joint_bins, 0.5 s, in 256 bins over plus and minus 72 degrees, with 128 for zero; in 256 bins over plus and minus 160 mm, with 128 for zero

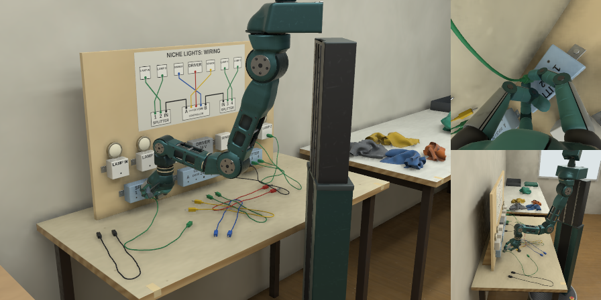R joints 24 13 90 -1 -102 21, 495 -225 61, 47 -48 -74, 53 -52 67, 21, tips 0 30 105, 12 7 149, -12 7 149. Torso joints 763. Base. Camera 151 1479 735, 4 -96 -28, -100 -4 -1

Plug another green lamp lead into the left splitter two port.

130 133 120 128 131 126 11 128 128 128 128 128 128 128 128 128 128 128 128 128
